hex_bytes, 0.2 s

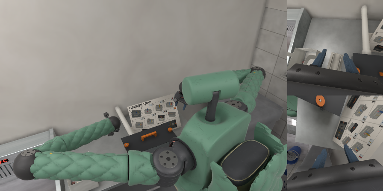R 217 1005 1300, -10 97 22, -82 -21 54, 55. L -301 999 1051, -35 79 50, 92 20 32, 55. Base. Camera 1304, -3 56 83, 100 6 0

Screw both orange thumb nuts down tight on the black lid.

7DF8038057FB7EB800808801812805800800800806800800803
